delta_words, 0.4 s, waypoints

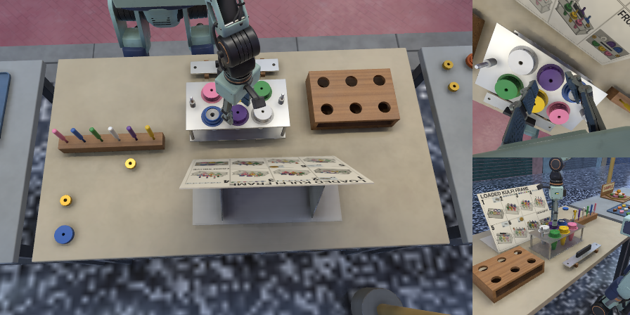R 8 884 436, 0 100 0, -64 0 -77, 61. Base. Camera 1022, 1 95 32, 100 -1 0

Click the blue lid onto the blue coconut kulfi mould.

R left 47 up 24 near 32 tipnear 1 cw 5 tipright 1 open 7 B500500500
